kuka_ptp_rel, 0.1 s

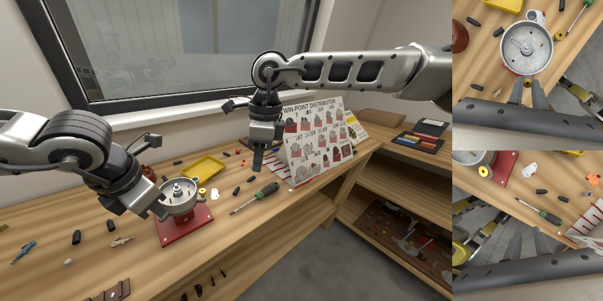R joints 127 48 -111 109 -65 89 -1, 400 -200 188, 0 0 -100, 85 -53 0, 25. L joints 117 34 -107 121 -84 65 32, 387 50 129, 23 -21 -95, -81 -59 -7, 18. Torso joints 376. Base. Head -18 31. Camera 126 -28 413, 82 -26 -51, -31 -95 0

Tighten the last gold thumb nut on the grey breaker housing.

L: PTP_REL {A1 -0.65, A2 0.06, A3 0.63, A4 -0.06, A5 -0.28, A6 0.58, A7 -11.78}
L: GRIP(0.0)
